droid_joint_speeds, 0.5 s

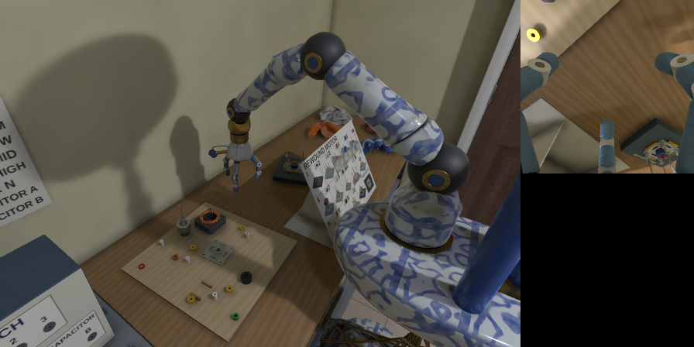R joints -6 48 -10 83 11 48 57, 611 -9 134, 3 0 -100, 43 -90 1, 104, tips 0 -60 147, 52 30 147, -52 30 147. Torso joints 590. Base. Camera 64 634 681, 49 -69 -53, -82 -58 0

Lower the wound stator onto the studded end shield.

[-0.35, 0.18, 0.08, -0.29, -0.11, 0.13, 0.07, 0.26, 0.000, 0.000, 0.000, 0.000, 0.000, 0.000, 0.000, 0.000, 0.000, 0.000, 0.000, 0.000, 0.000]
